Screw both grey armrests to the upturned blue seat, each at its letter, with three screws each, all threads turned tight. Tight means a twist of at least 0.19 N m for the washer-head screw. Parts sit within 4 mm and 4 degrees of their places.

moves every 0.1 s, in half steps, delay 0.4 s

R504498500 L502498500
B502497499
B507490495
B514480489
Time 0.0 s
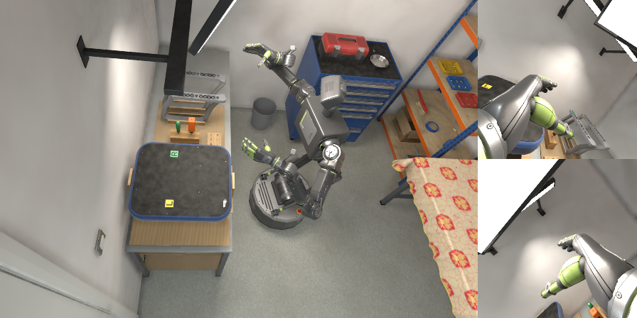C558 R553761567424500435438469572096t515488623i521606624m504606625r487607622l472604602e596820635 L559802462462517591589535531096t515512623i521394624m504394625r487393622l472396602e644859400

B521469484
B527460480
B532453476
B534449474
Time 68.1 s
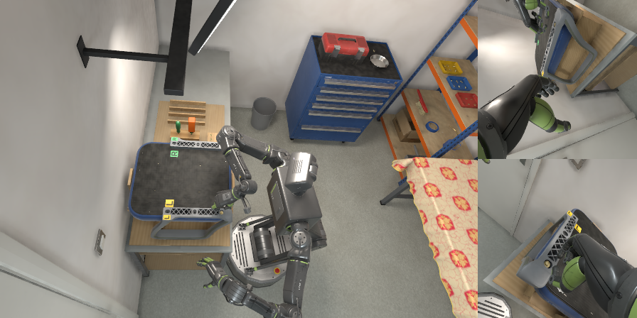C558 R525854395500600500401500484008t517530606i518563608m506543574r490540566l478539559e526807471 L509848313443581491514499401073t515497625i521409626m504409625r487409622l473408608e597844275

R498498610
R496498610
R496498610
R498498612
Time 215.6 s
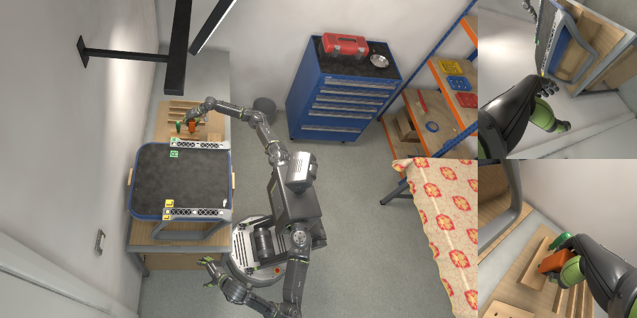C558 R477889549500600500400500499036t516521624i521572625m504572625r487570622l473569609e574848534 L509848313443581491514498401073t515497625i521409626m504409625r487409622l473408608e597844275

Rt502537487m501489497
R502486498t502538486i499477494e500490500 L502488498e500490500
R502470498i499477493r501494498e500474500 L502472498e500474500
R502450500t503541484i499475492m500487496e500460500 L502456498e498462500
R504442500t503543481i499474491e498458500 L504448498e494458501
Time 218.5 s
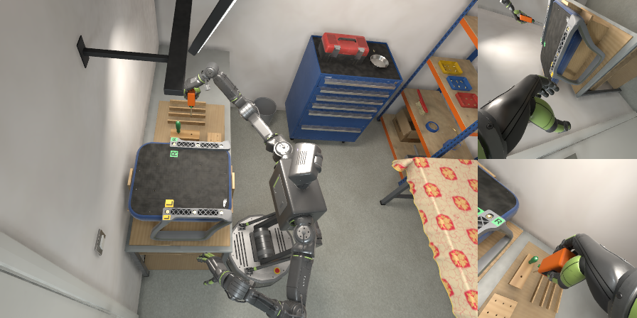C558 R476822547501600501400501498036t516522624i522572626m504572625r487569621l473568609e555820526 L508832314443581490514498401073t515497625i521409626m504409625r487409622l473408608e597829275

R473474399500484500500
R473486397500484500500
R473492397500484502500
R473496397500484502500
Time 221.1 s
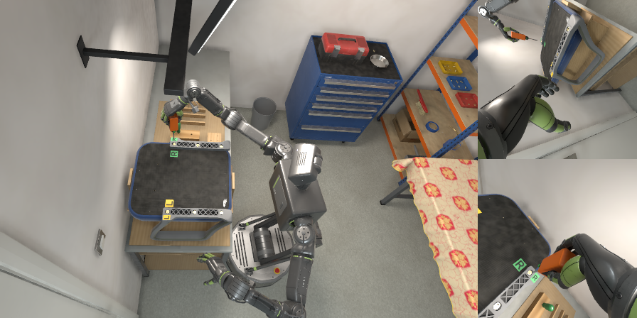C558 R459808488499600501406500466036t515521624i521572626m504572625r487570622l473568609e533813502 L509832313443581491514499401073t515497625i521409626m504409625r487409622l473408608e597829275

R504510500
R504508498
R504510498
R502514500
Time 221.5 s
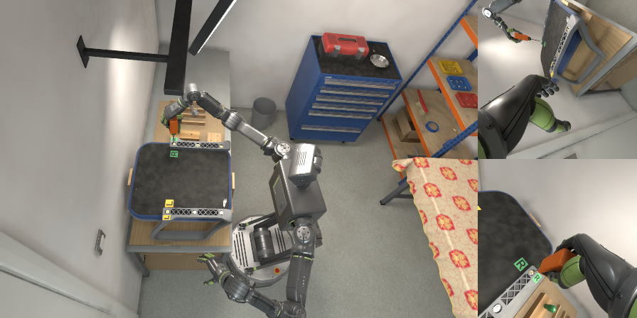C558 R458815488499600502406500466036t515521624i521572626m504572625r488570622l473568609e533818504 L508832313443581491514499401073t515497625i521409626m504409625r487409622l473408608e597829275

R500518502
R498520504500502496500
hold
hold
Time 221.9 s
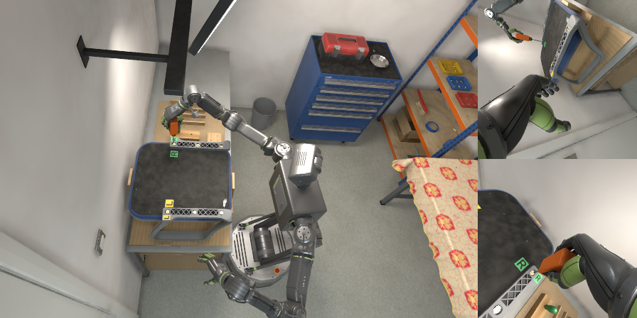C558 R459816487499600501406499466036t515521624i521572626m504572625r488570622l473568609e534819505 L509832313443581491514499401073t515497625i521409626m504409625r487409622l473408608e597829275

hold
R499520506
R501520506500502498500
R501520506
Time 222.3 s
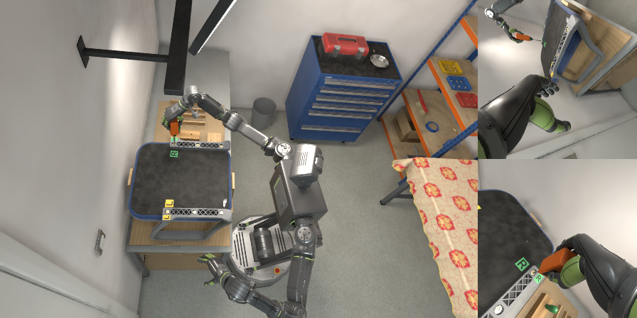C558 R459816487499600501406500466035t515521624i521572625m504572625r488570622l473568609e534820504 L509832313443581491514499401073t515497625i521409626m504409625r487409622l473408608e597829275

hold
hold
hold
R499520506
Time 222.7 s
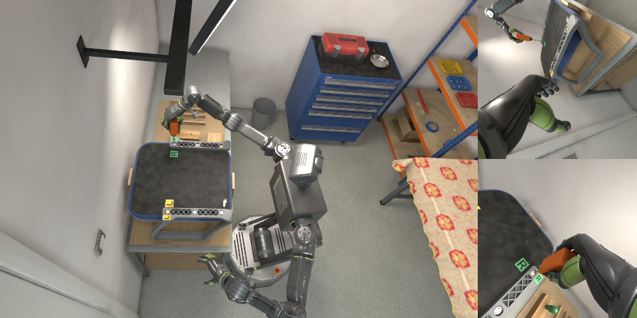C558 R459817487499600501406499467035t515521624i521572626m504572625r488570622l473568609e534820504 L509832313443581491514499401073t515497625i521409626m504409625r487409622l473408608e597829275

R502520504500502498500
R500520504
hold
R499520506
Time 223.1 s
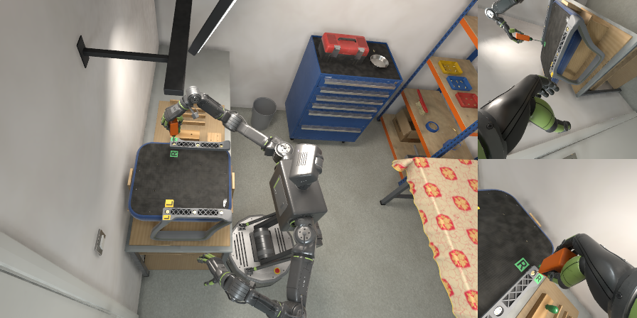C558 R459817487499600501406499467035t515521624i521572625m504572625r488570622l473568609e534820504 L509832313443581491514499401073t515497625i521409626m504409625r487409622l473408608e597829275

hold
R499520506500502498500
hold
R499520506
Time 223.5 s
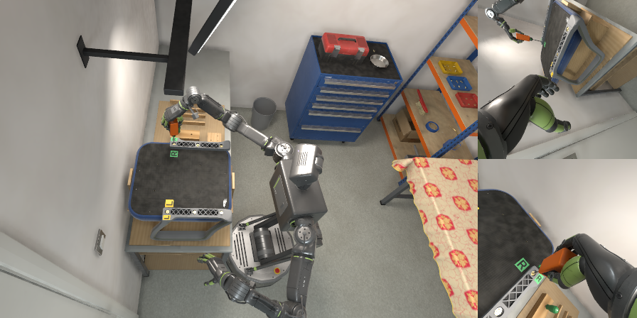C558 R459817487498600501405499467036t515521624i521572625m504572625r488570622l473568609e534820505 L509832313443581491514499401073t515497625i521409626m504409625r487409622l473408608e597829275

Rt503543482r501494499
hold
hold
R500520504500502498500
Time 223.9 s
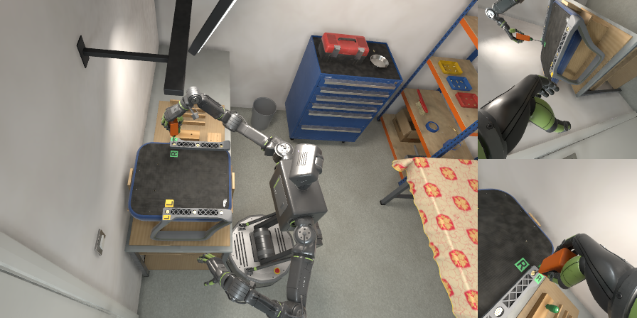C558 R459817487498600501405499468036t515521624i521572625m504572625r488570622l473568609e534821505 L509832313443581491514499401073t515497625i521409626m504409625r487409622l473408608e597829275

hold
hold
hold
hold
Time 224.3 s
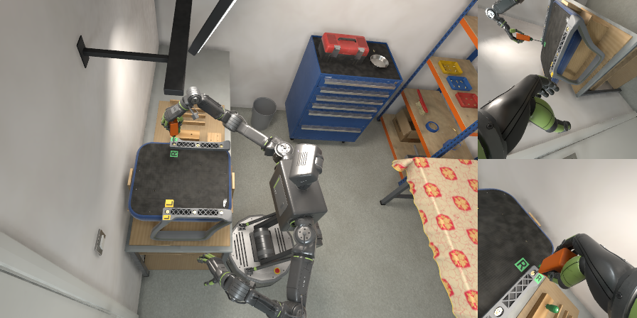C558 R459818487498600501405499468036t515522624i521572625m504572625r488570622l473568609e534821505 L509832313443581491514499401073t515497625i521409626m504409625r487409622l473408608e597829275

R500514504500502498500
hold
Rt509543482r501491498
R501512506
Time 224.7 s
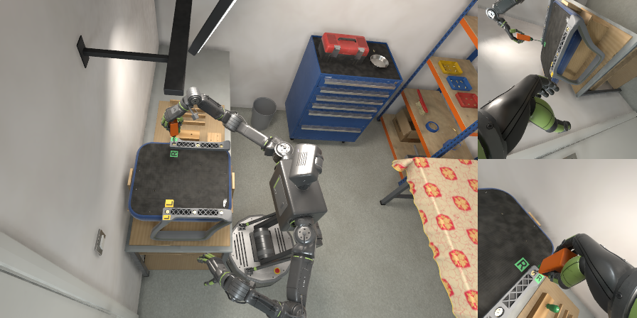C558 R459818487498600501405499469036t514522624i521571625m504573625r488571622l473568609e534821505 L509832313443581491514499401073t515497625i521409626m504409625r487409622l473408608e597829275

Rt517544482i498478492r500490497
Rt519544482
R502498504500500500500
Rt523545482i499479493m499485496r501491498
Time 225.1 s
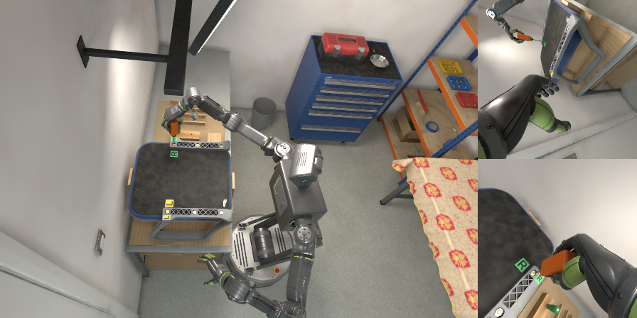C558 R458818487499600501405499469035t505521623i521568625m505573625r488574622l473568609e534821505 L509832313443581491514499401073t515497625i521409626m504409625r487409622l473408608e597829275

hold
Rt525546481
hold
R500498504500502500500t526546480
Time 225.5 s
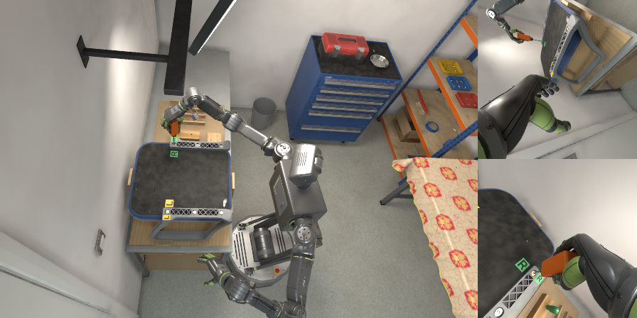C558 R458818487499600501406499466035t503521623i520568625m506574625r488574622l473568609e534821505 L509832313443581491514499401073t515497625i521409626m504409625r487409622l473408608e597829275

R495498508500490496500
R493496507501478494500
R495498508500472496500
R497498506502472500500
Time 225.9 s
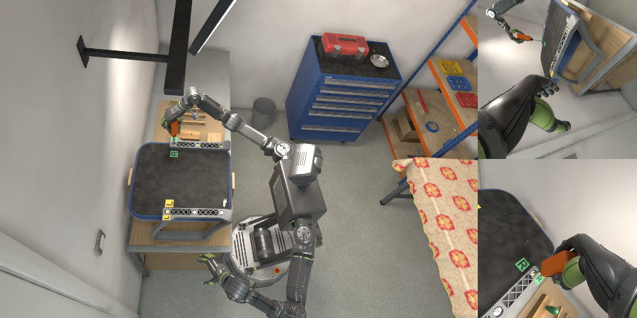C558 R458818487499600501406499466035t504521623i521568625m506574625r488574622l473568609e534821505 L509832313443581491514499401073t515497625i521409626m504409625r487409622l473408608e597829275

R502498504502472500500t518547479i499477492r500494499
R502498502500470500500
R504498502500470500500t513545480i499474491
R504498500500470500500
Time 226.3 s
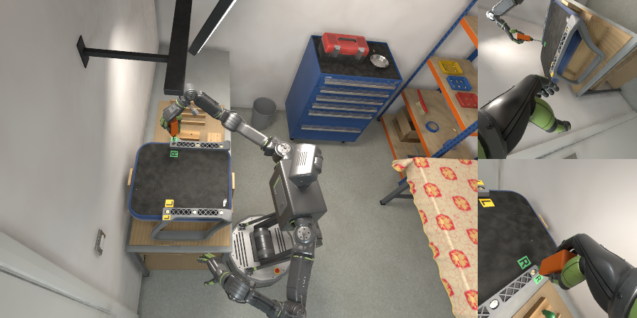C558 R458818488502600501413502450036t512520624i521569625m505572625r488571621l473568609e532817502 L509832313443581491514499401073t515497625i521409626m504409625r487409622l473408608e597829275

R504498500502476500500t506543481i499472490r500497499
R506496501502482500500
R506494501500486500500t501542482m500489496r500498500
R504492500500488500500t499542482
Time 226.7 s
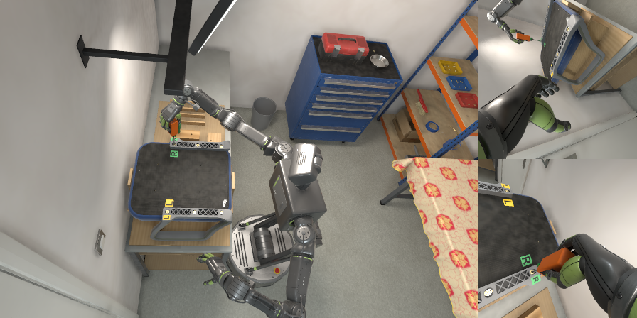C558 R457818489501600501428502431035t522522624i521572626m505571625r488567621l473568609e531813499 L508832313443581491514499401073t515497625i521409626m504409625r487409622l473408608e597829275

R504490500500492500500
R506482499t496542482i500471490m500490496r500499500
R508466499502504500500
R510456499502510500500t495542482r500498500
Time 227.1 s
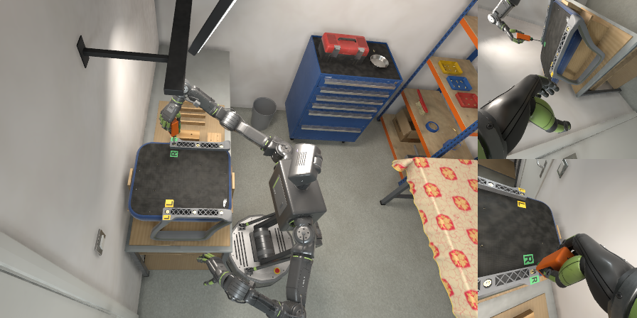C558 R457818489501600502440502420034t527522624i520573626m504570625r488565620l473568609e530808496 L508832313443581491514499401073t515497625i521409626m504409625r487409622l473408608e597829275

R520458498500518500500
R530470499500524500500t495542482r501498500
R544484502500530500500
R552492503498534502500t494542482m501489496r501499500e527554561
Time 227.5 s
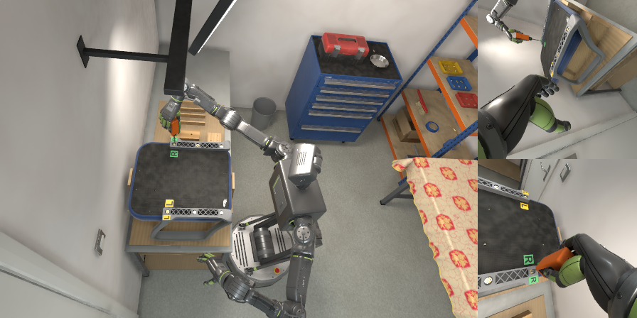C558 R457815489501600502442502419034t525522624i520573625m503570625r488565621l473568609e530803494 L508832313443581491514499401073t515497625i521409626m504409625r487409622l473408608e597829275

R554494503498534502500e535538561
R554494501500534500500e537522554
R554494499500534500500t497542482m501487495r501493498e542518550
R554494499498534500500e540510546
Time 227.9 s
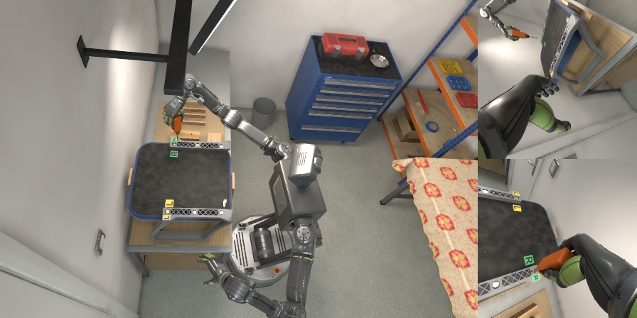C558 R463809489501600502429503429034t523522624i520573626m503571625r488566622l473568609e532809500 L509832313443581491514499401073t515497625i521409626m504409625r487409622l473408608e597829275

R554494499498534500500e540502542
R552494501500532500500e541496538
R548494500500530500500e537494531
R542496502498526500500e528494523
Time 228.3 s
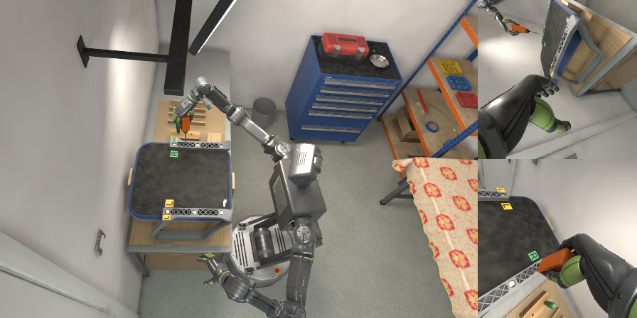C558 R474809489501600502414502450035t518522624i520572626m504572625r487569622l473568609e541815513 L509832313443581491514499401073t515497625i521409626m504409625r487409622l473408608e597829275

R532504501498518498500t498542482i500472490
R522508500500512498500
R510506499500506500500
hold
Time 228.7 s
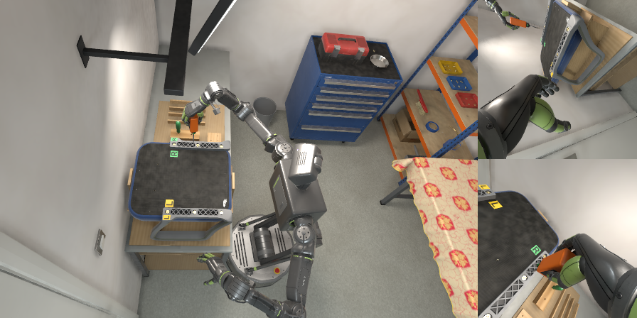C558 R485809489501600502404502472035t517522624i520572625m504572625r487568622l473568609e550815521 L509832313443581491514499401073t515497625i521409626m504409625r487409622l473408608e597829275

hold
hold
hold
hold
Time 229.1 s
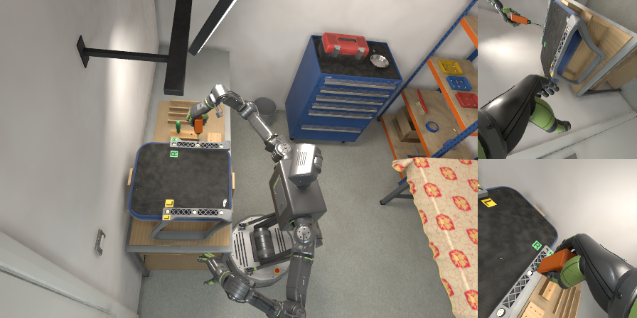C558 R489810489502600501402502482036t515521624i521571625m504572625r487569622l473568609e553816524 L509832313443581491514499401073t515497625i521409626m504409625r487409622l473408608e597829275

hold
R504494498504500502500
R506492499508500505500
R508492499508500505500
R506494499508500505500
R504494498
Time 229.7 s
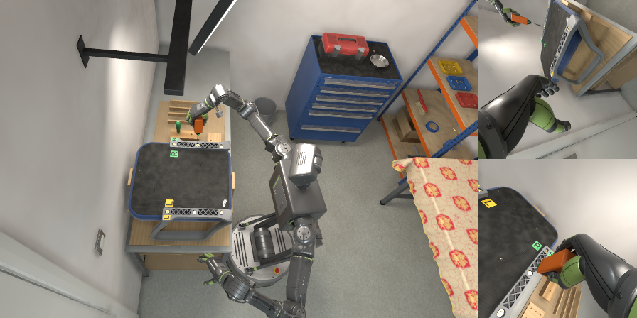C558 R489811489502600501402502481036t515521624i521571625m504572625r487569622l473568609e553816524 L509832313443581491514499401073t515497625i521409626m504409625r487409622l473408608e597829275

Ri499474491r502491497
hold
hold
hold
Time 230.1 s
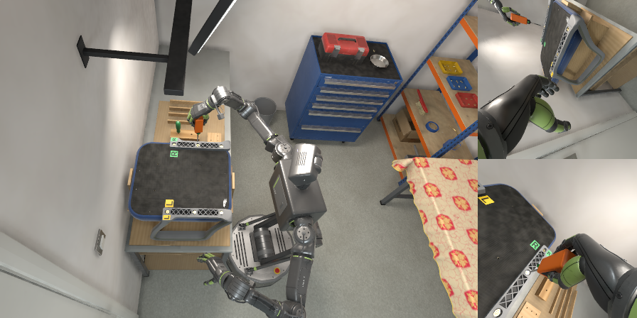C558 R490810489499600506402500482036t515521624i521571625m504572625r487569622l473568609e553816524 L509832313443581491514499401073t515497625i521409626m504409625r487409622l473408608e597829275

Rr501492498
hold
hold
R507508495
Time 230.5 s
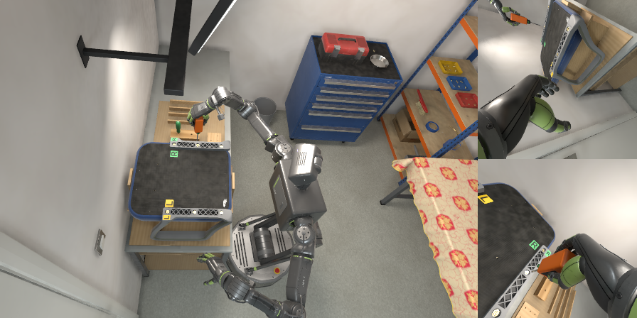C558 R490810489499600507402500481036t515521624i520571625m504572625r488569622l473568609e553816524 L509832313443581491514499401073t515497625i521409626m504409625r487409622l473408608e597829275

R509520491
R511524491
R508520495
R506514497
R504508498
R502506500
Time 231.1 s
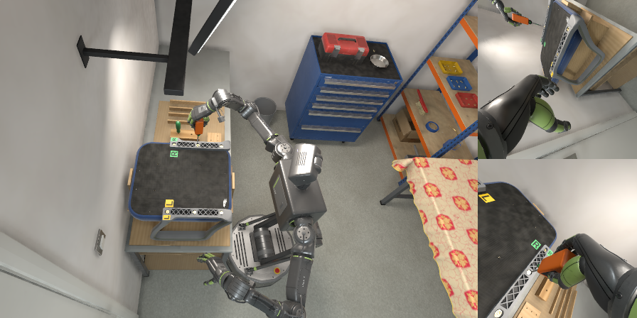C558 R491813488499600507402500482036t515521624i520571625m504572625r488569622l473568609e554817525 L509832313443581491514499401073t515497625i521409626m504409625r487409622l473408608e597829275

R502508500
R502510500
R502514500
R502514500500502498500
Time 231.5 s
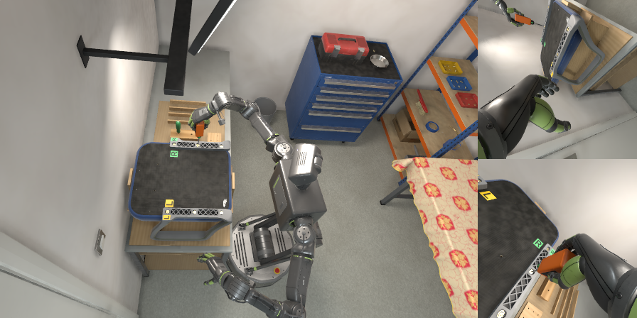C558 R491817487499600507402500482036t515521624i520571625m504572625r488569622l473568609e556818527 L509832313443581491514499401073t515497625i521409626m504409625r487409622l473408608e597829275

R500514502
hold
R500514504
hold
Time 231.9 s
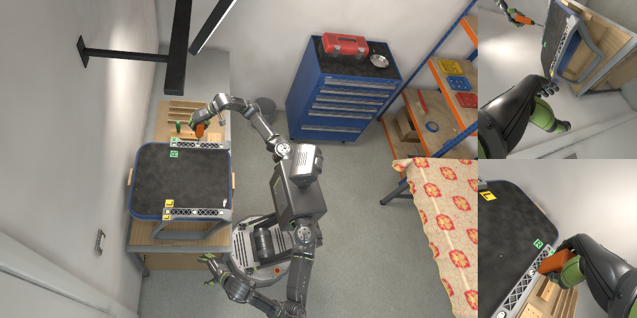C558 R492817487498600507402499482036t514521624i520571625m504572625r488570622l473568609e557819527 L509832313443581491514499401073t515497625i521409626m504409625r487409622l473408608e597829275

hold
R502514504500502498500
Rt504544482i500475492
R502514502
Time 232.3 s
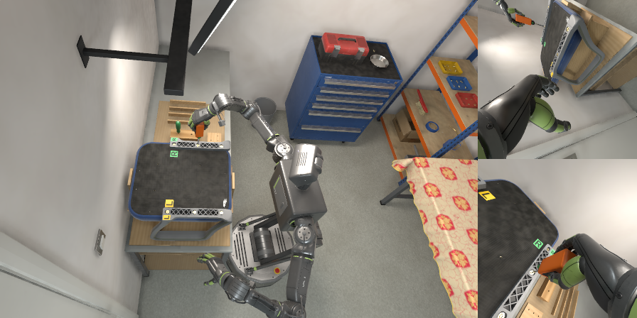C558 R491817487498600507402499482036t513521624i520571625m504572625r488570622l473568609e557819527 L509832313443581491514499401073t515497625i521409626m504409625r487409622l473408608e597830275

hold
R502514504
hold
R502514504
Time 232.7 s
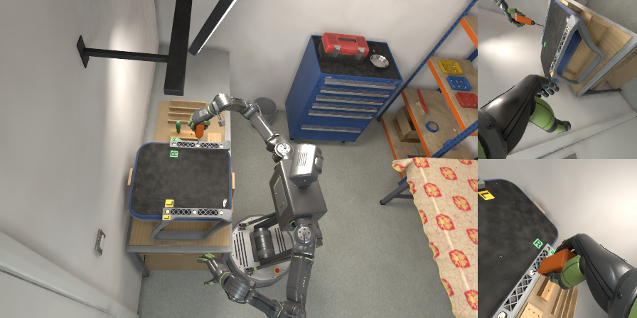C558 R492818487498600507401499483036t513521624i520571625m504572625r488570622l473568609e557819527 L509832313443581491514499401073t515497625i521409626m504409625r487409622l473408608e597830275

R500514504500502498500
hold
R502514502
R502514502
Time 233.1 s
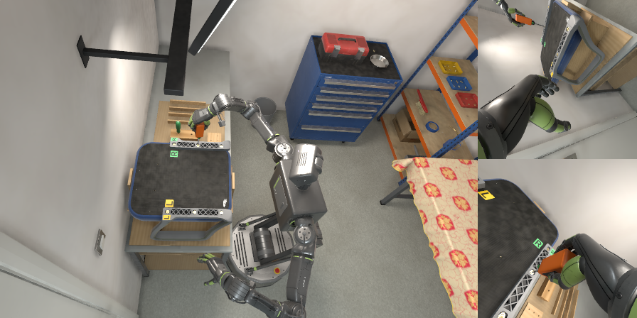C558 R492818487498600507401499483036t513521624i520571625m504572625r488570622l473568609e557819527 L509832313443581491514499401073t515497625i521409626m504409625r487409622l473408608e597830275

hold
R502514504
Rt505544482m500487496r501492497
R502516504498502498500
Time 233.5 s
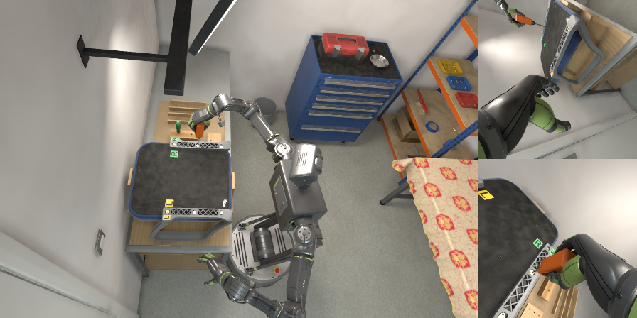C558 R492818487497600507401499484036t513521624i520571625m504572625r488570622l473568609e557819527 L509832313443581491514499401073t515497625i521409626m504409625r487409622l473408608e597830275

hold
Rr501494498
hold
R500514504
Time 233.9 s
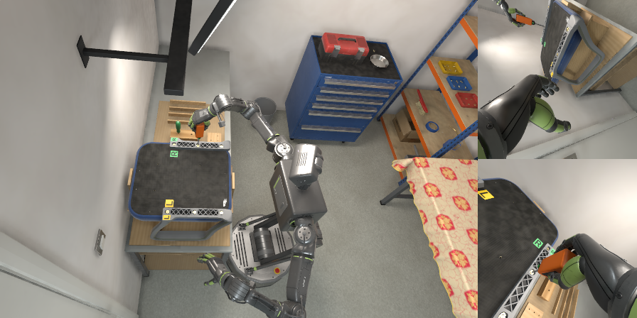C558 R492818487497600507401499484036t514521624i520571625m504572625r488569621l473568609e557819527 L509832313443581491514499401073t515497625i521409626m504409625r487409622l473408608e597830275

R500514504500502498500
hold
hold
hold
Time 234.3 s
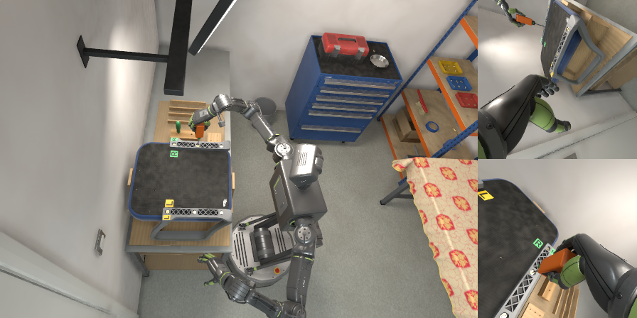C558 R492819487498600506401498485036t514521624i520571625m504572625r488570621l473568609e558819528 L509832313443581491514499401073t515497625i521409626m504409625r487409622l473408608e597830275

Rt510543482i499476492r501493498
Rt515544482i499478492
R501512506500504496500
Rt516545482r501493499
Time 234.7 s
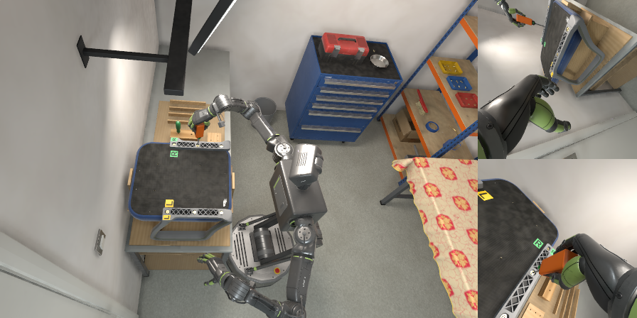C558 R491819486498600506401499485036t507520623i521569625m504573625r488573621l473568609e558820528 L509832313443581491514499401073t515497625i521409626m504409625r487409622l473408608e597830275

hold
R502498504500500500500t519545482i499479493
hold
Rt522545481m499485495
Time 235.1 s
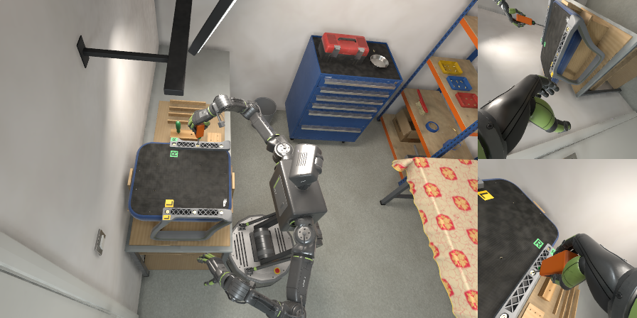C558 R491819486498600506401499484035t506520623i521568625m504573625r488573621l473568609e558820527 L509832313443581491514499401073t515497625i521409626m504409625r487409622l473408608e597830275

hold
Rt523546481r500492498
R501498506498502498500
R497498514497490494500
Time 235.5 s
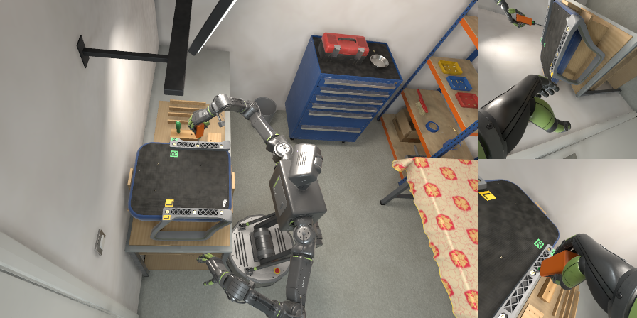C558 R491819486498600506402499482036t505520623i521568625m505574625r488574622l473568609e557819527 L508832313443581491514499401073t515497625i521409626m504409625r487409622l473408608e597830275

R494498518497480494500t523546480
R497498516498476496500
R499498512500476498500
R501500508502476500500i499476492r500495499
R501500506502474502500
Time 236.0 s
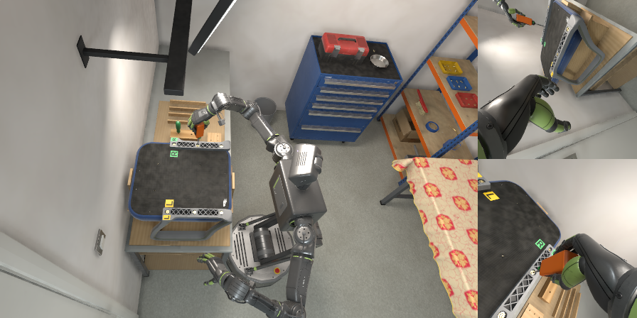C558 R491818487500600505403501477036t509520624i521569625m505573625r488573621l473568609e557820527 L509832313443581491514499401073t515497625i521409626m504409625r487409622l473408608e597829275

R504500504500474500500t512545480i499474491
R504500502500474500500t509544481r500497500
R504498500500478500500
R504498500500482500500t504542482i500471491r500497500
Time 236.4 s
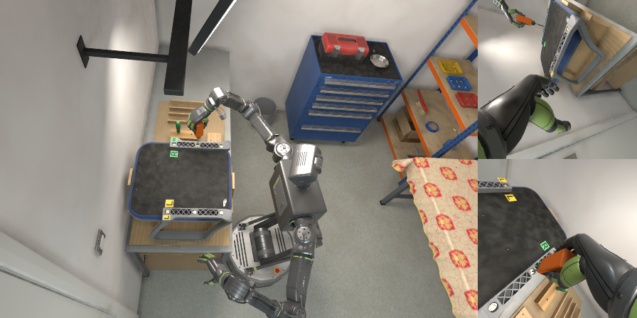C558 R491818489501600504410503457036t518521624i521571625m504572625r488570621l473568609e557820527 L509832313443581491514499401073t515497625i521409626m504409625r487409622l473408608e597830275

R504496500500486500500t501541482i500471490r500497500
R504494500502490500500
R504490500502494500500t497541482r500498500
R504480500
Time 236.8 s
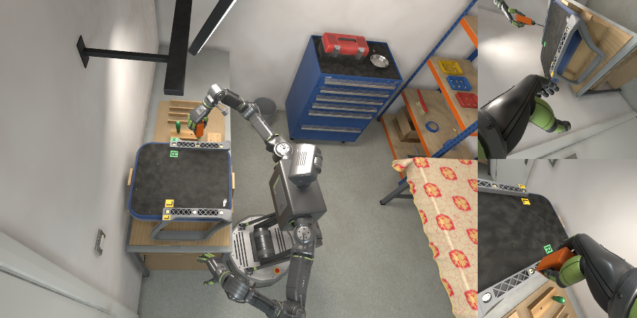C558 R491818489500600504420502440034t525523624i520573625m504571625r488567621l473568609e557820527 L508832313443581491514499401073t515497625i521409626m504409625r487409622l473408608e597830275

R506462499500504500500t495541482m501489496r501498500
R514452497500514500500
R534458497500524500500t494541482r501499500
R554472499500530500500
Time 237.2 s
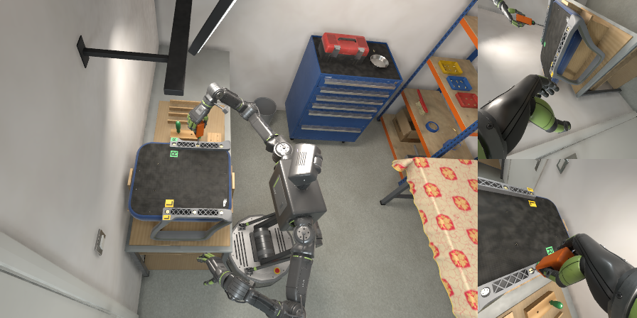C558 R491818490499600505426502433034t526523624i519573625m503570625r487564621l473568609e556820526 L508832313443581491514499401073t515497625i521409626m504409625r487409622l473408608e597830275

R570484502500536500500t494541482
R576492503500538500500
R576494501500538500500t495541482m501487495r501495498
R574494501498536500500
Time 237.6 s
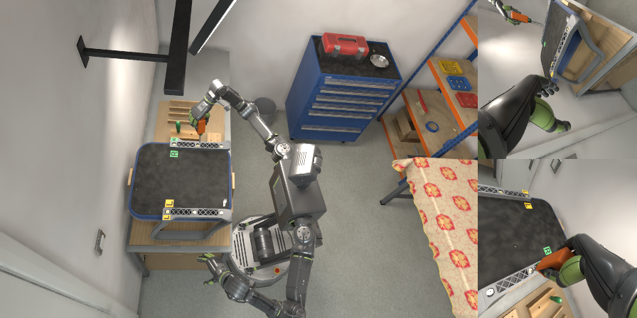C558 R494811489500600505420503440034t524523624i519573625m503571625r488565622l473568609e555817525 L508832313443581491514499401073t515497625i521409626m504409625r487409622l473408608e597829275

R570494500498536500500
R562496500500532500500
R546504500500522500500
R528508500500514498500t497542482i501473491
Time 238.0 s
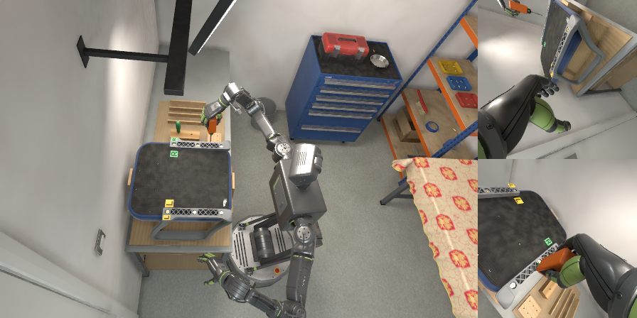C558 R509809490501600505407503464035t520522624i519573625m504572625r487568622l473568609e564817531 L509832313443581491514499401073t515497625i521409626m504409625r487409622l473408608e597829275

R514506501500506498500
hold
R502496498
hold
